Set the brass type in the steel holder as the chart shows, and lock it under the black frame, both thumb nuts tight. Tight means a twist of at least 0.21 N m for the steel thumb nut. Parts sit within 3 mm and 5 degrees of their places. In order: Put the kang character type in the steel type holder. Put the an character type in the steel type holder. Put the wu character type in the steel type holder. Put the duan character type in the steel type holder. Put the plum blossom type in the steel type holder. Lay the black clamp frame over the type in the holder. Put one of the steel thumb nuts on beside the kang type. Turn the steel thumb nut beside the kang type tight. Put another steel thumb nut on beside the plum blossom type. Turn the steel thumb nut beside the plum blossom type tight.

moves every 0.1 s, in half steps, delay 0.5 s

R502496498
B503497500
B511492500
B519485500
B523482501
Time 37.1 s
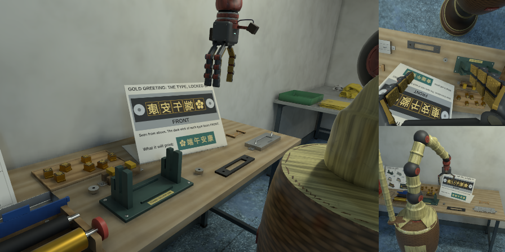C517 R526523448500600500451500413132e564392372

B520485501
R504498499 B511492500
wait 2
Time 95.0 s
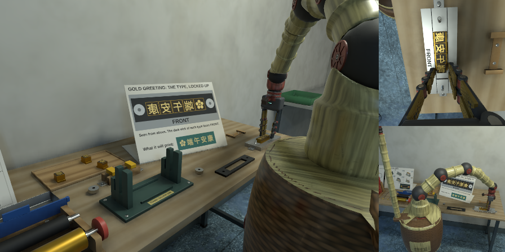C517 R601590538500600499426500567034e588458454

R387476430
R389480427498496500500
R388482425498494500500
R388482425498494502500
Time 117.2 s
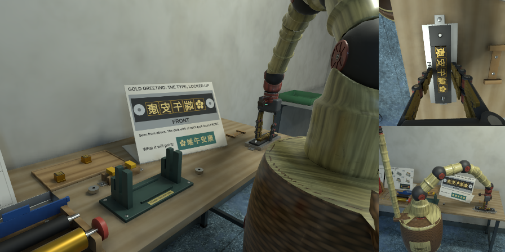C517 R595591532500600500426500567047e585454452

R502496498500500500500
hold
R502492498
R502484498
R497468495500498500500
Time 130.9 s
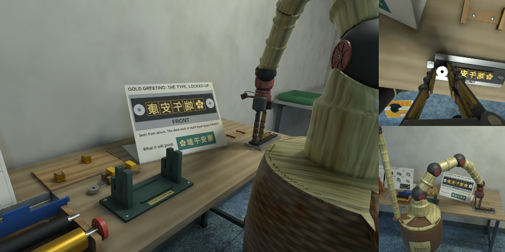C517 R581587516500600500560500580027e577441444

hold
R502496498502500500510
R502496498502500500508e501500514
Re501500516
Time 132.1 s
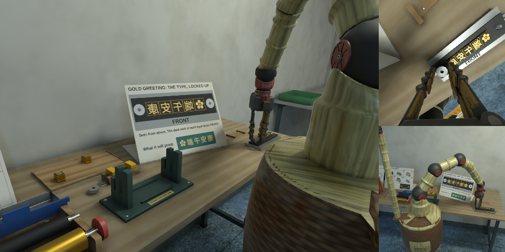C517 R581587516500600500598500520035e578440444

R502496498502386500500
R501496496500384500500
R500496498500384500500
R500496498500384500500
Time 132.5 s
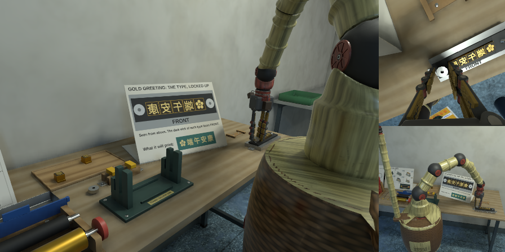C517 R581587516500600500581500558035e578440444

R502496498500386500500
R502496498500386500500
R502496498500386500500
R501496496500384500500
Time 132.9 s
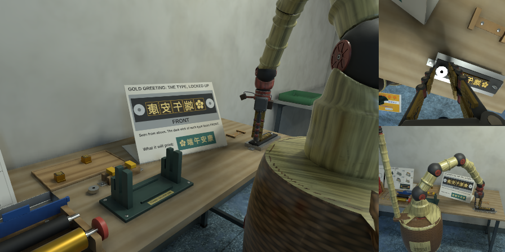C517 R581587516500600500523500597035e578440444

R501496496500384500500
R502496498500384500500
R500496498500386500500
R500496498500386500500
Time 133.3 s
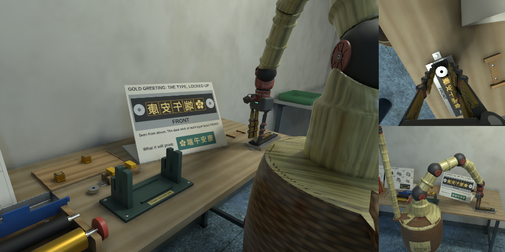C517 R581587516500600500437500577035e578440444

R499496496502384500500
R502496498502384500500
R501496496500384500500
R502496498500386500500
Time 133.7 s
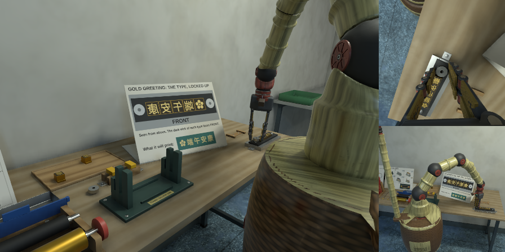C517 R581587516500600500400500506035e578440444

R502496498500386500500
R502496498500386500500
R499496496500384500500
R499498496502384500500
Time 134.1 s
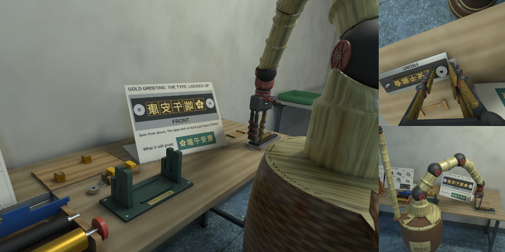C517 R581587516500600500428500431035e578440444

R502496498502384500500
R502496498500386500500
R502496498500386500500
R501498496500392500500
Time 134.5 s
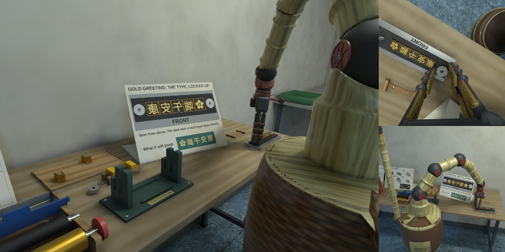C517 R581587516500600500501500400035e578440444

R501496496500430500500
R500496498500472502500
R500496498
R502496498500500500479
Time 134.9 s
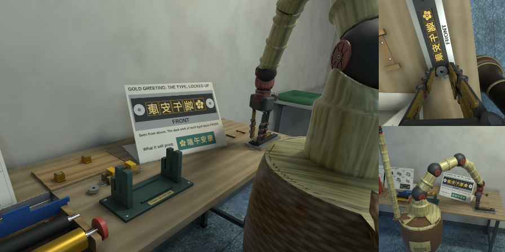C517 R581587516500600500574500433035e578440444

hold
hold
hold
hold
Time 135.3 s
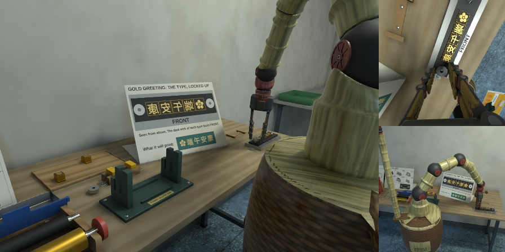C517 R581587516500600500595500469035e578440444

hold
hold
hold
R501496496500508500500
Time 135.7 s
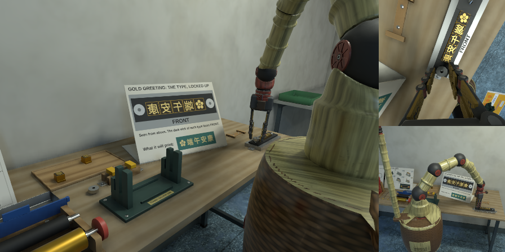C517 R581587516500600500595500469035e578440444

R501496496500546500500
R501496496500588500500
R501496496500610500500
R501496496500614500500
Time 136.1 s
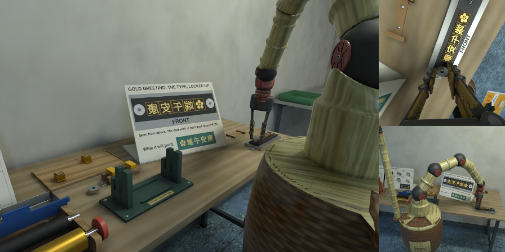C517 R581587516500600500595500469028e578440444

R501496496500616500500
R501496496500616500500
R501496496500616500500
R501496496500616500500
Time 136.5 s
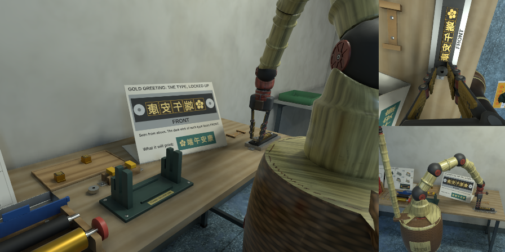C517 R581587516500600500581500441027e578440444

R501496496498616500500
R501496496498614500500
R501496496500614500500
R499496496500616502500
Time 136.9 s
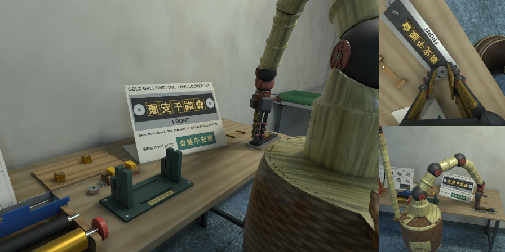C517 R581587516500600500512500401027e578440444

R499496496500616502500
R499496496500616500500
R499496496498614502500
R499496496498616502500
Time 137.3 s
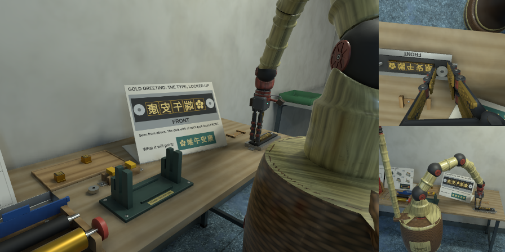C517 R581587516500600500428500430027e578440444

R499496496500616502500
R499496496500616500500
R500496498500614500500
R500496498500614502500
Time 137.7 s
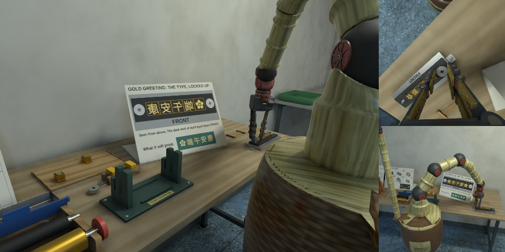C517 R581587516501600500400501505027e578440444

R500496498500616502500
R500496498500616500500
R500496498500616500500
R500496498500616500500
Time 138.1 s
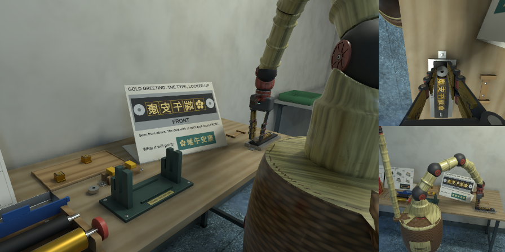C517 R581587516500600500436500577027e578440444

R500496498500616502500
R500496498500614502500
R502496498500614502500
R502496498500608500500
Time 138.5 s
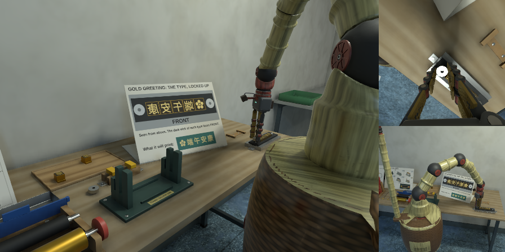C517 R581587516500600500513500599027e577440444

R502496498500570500500
R502496498500528500500
hold
hold
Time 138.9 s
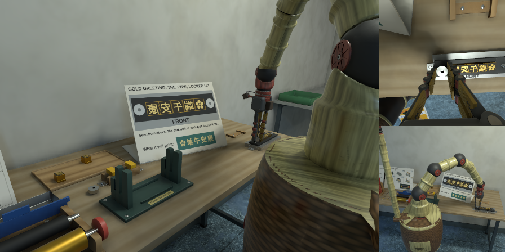C517 R581587516500600500581500558027e578440444

R502496498500500500510
R502496498500500500508
hold
hold
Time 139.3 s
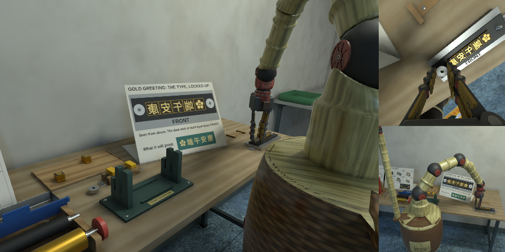C517 R581587516500600500598500521027e578440444

hold
hold
R499496496500492500500
R500496498500454500500
R500496498500414500500
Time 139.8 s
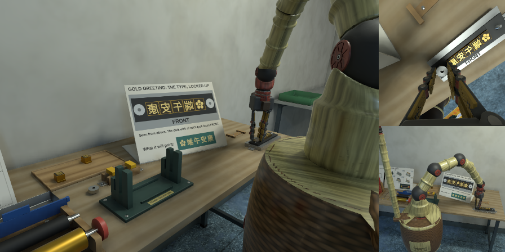C517 R581587516500600500598500520031e578440444

R502496498500390500500
R501496496500384500500
R501496496500384500500
R502496498500386500500
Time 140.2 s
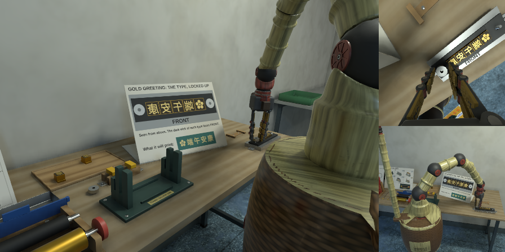C517 R581587516500600500597500522035e578440444

R502496498500386500500
R500496498500384502500
R500496498500384502500
R502496498502386500500
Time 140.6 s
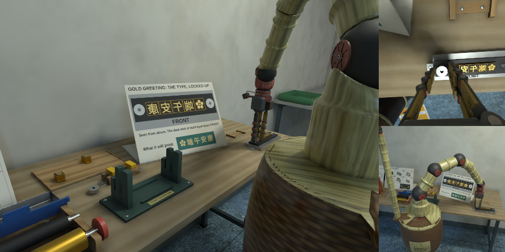C517 R581587516500600500552500586035e578441444

R502496498502386500500
R501496496500384500500
R502496498500384500500
R502496498500384500500
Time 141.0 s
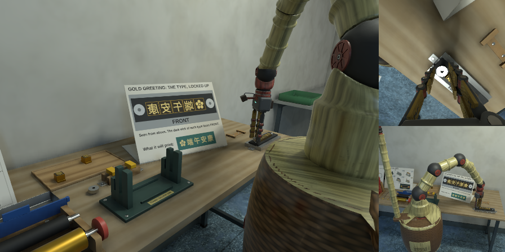C517 R581587516500600500482500598035e578441444

R500496498502386500500
R500496498502386500500
R499496496502384500500
R502496498500384500500
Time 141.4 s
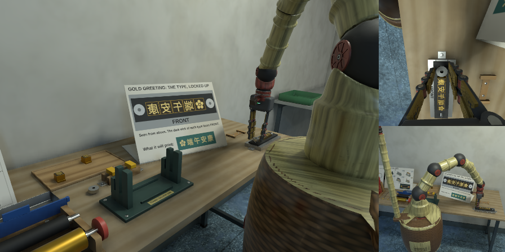C517 R581587516500600500411500545035e578441444

R502496498500384500500
R502496498502386500500
R502496498502386500500
R500496498502384500500
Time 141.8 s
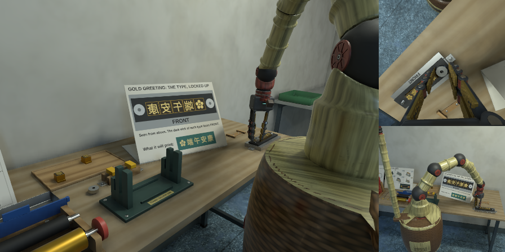C517 R581587516500600500406500466035e578441444

R500496498500384500500
R500496498500386500500
R502496498502386500500
R502496498502384500500
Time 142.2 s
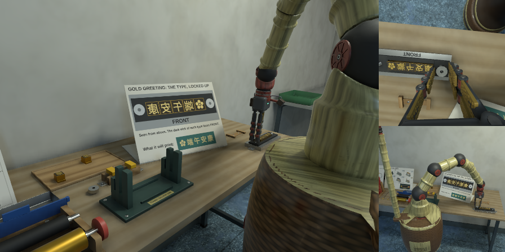C517 R581587516500600500461500408035e578441444

R501496496502384500500
R500494498500392500500
R499496496500430500500
R502496498
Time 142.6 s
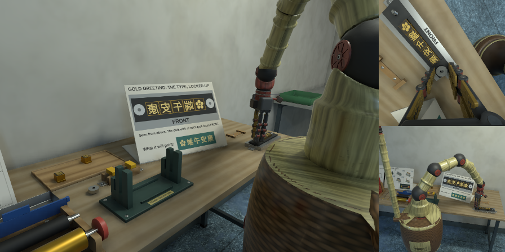C517 R581587516500600500541500409035e578441444

hold
R502496498500502500479
hold
R500496498
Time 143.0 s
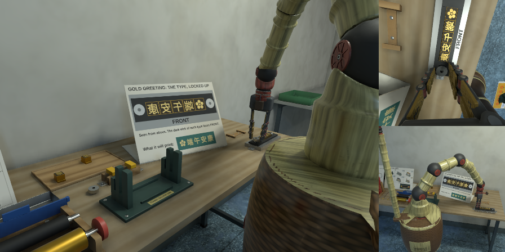C517 R581587516500600500593500464035e578441444

hold
hold
hold
hold
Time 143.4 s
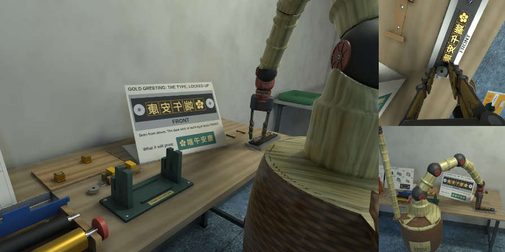C517 R581587516500600500595500469035e578441444

hold
hold
hold
R502496498500506500500
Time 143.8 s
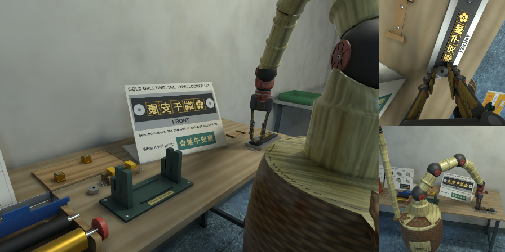C517 R581587516500600500595500468028e578441444

R502496498500544500500
R502496498500588500500
R502496498500610500500
R502496498500614500500
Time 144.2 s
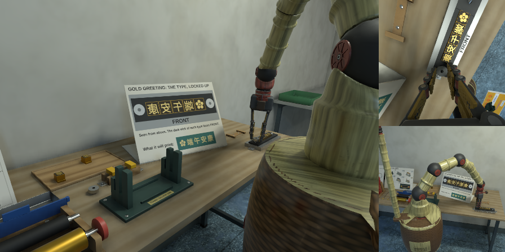C517 R581587516500600500595500468027e578441444

R502496498500616500500
R502496498500616500500
R502496498500616500500
R502496498500614500500
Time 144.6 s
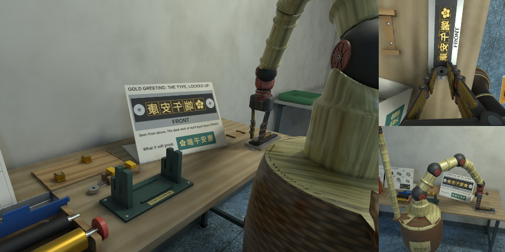C517 R581587516500600500568500426027e578441444

R502496498500614500500
R501496496500616500500
R501496496500616500500
R501496496500616500500
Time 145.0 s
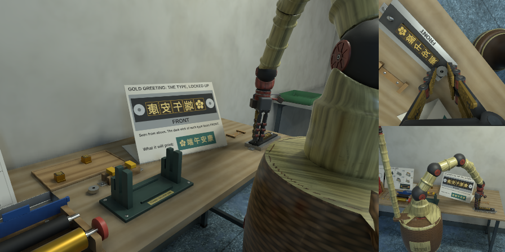C517 R581587516500600500492500400027e578441444

R501496496500616500500
R501496496500616502500
R501496496500614502500
R501496496498614502500
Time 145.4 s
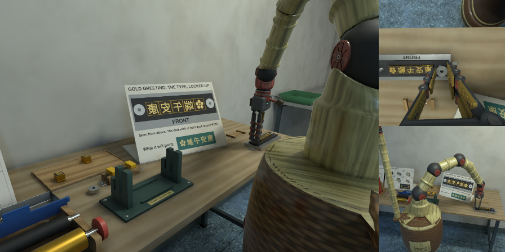C517 R581587516500600500428500431027e578441444

R501496496498616502500
R501496496498616502500
R501496496500616500500
R501496496500616500500
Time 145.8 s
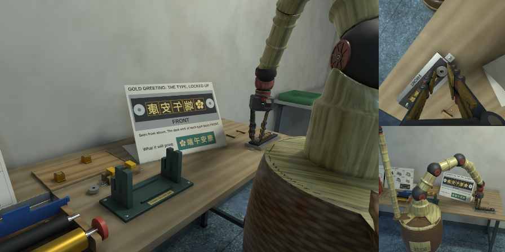C517 R581587516500600501401500516027e578441443

R501496496500616500500
R501496496500614500500
R501496496500614500500
R499496496500616500500
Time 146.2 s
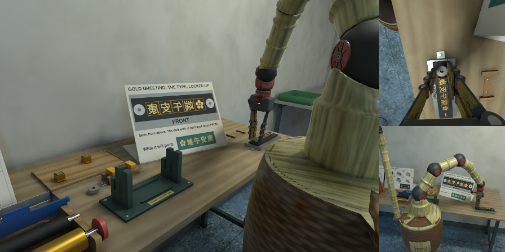C517 R581587516500600500436500577027e578441444

R499496496500616500500
R501496496500616502500
R502496498500614502500
R502496498498608500500
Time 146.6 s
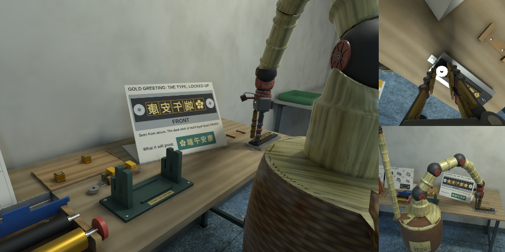C517 R581587516500600500523500597027e578441443

R500496498498570500500
hold
hold
hold
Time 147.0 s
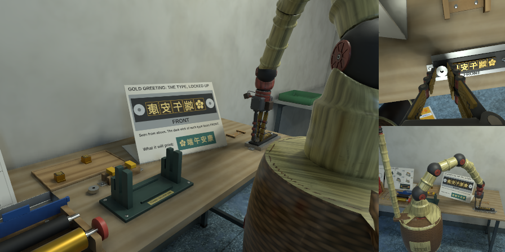C517 R581587516500600501587500549027e578441443

R502496498500500500510
R502496498500500500508
hold
hold
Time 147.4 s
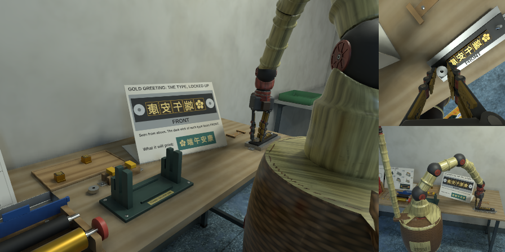C517 R581587516500600500598500521027e578441444

hold
R499496496
R499496496500476500500
R499496496500432500500
R502496498500398500500
R502496498502386500500
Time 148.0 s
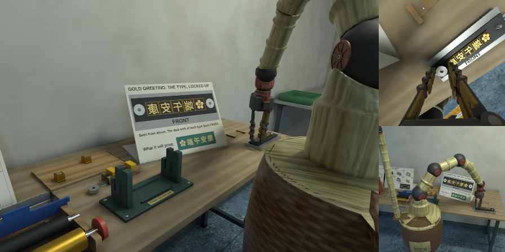C517 R581587516500600500598500521035e578441444

R502496498502386502500
R502496498500386500500
R502496498500384500500
R500496498500384500500
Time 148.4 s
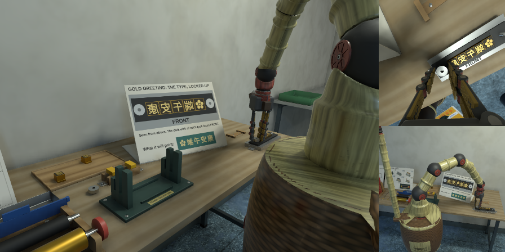C517 R581587516500600500587500549035e578441444

R499496496500384500500
R502496498500386500500
R502496498500386500500
R502496498500386500500
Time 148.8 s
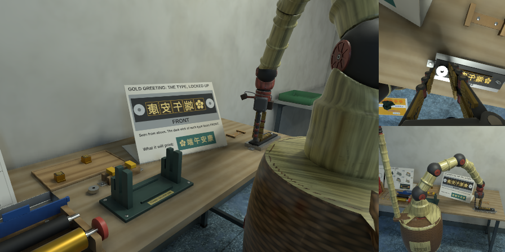C517 R581587516500600500534500594035e578441444

R499496496502384500500
R499496496502384500500
R502494498500384500500
R502494500500384500500
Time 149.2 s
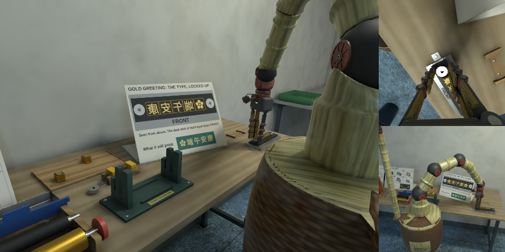C517 R581587516500600500445500583035e578441444

R502496498500386500500
R501498496500386500500
R499496496502384500500
R500496498502384500500
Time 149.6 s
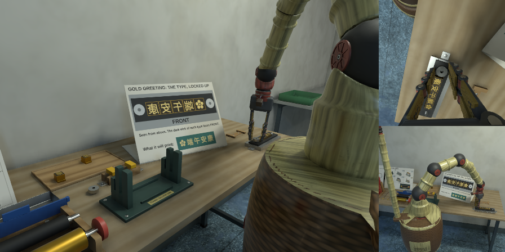C517 R581587516500600500403500526035e578441443

R500496498500386500500
R502496498500386500500
R502496498500384500500
R502496498502384500500
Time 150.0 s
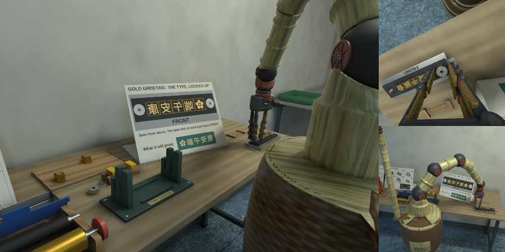C517 R581587516500600500421500439035e578441443

R500494498502386500500
R499494496500386500500
R501496496500384500500
R502496498500384500500
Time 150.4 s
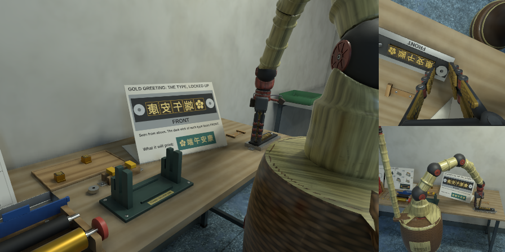C517 R581587516500600500481500402035e578441444

R502496498502410500500
R500496498502454500500
Re503500516
hold
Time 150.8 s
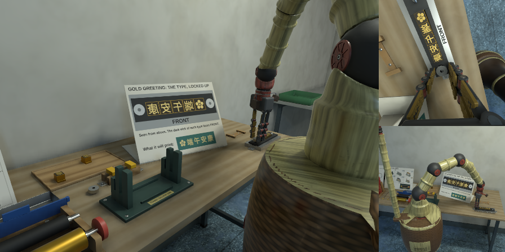C517 R581586516500600500567500426035e578441443

R502496498500500502479
hold
R502496498500500500500
hold
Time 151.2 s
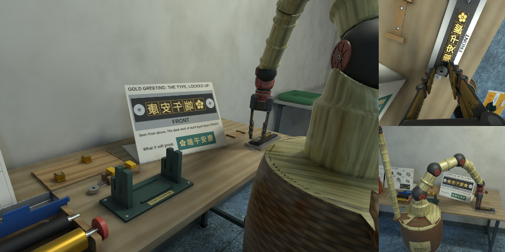C517 R581587516500600500595500468035e577441443

hold
hold
hold
hold
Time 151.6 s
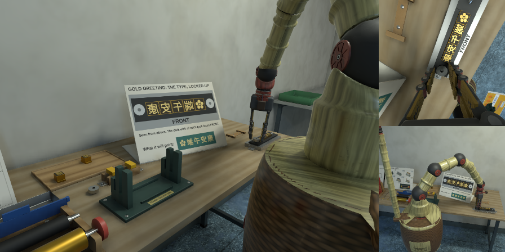C517 R581587516500600500595501469035e578440444

hold
hold
R501496496500524500500
R501496496500568500500
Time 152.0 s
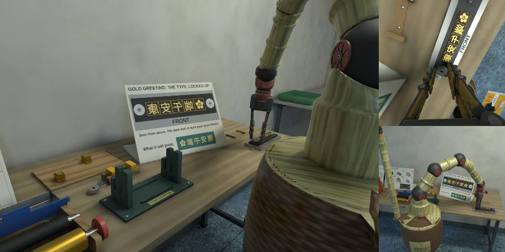C517 R581587516500600500595500469028e578440444

R501496496500602500500
R501496496498616500500
R501496496498616500500
R501496496500616500500
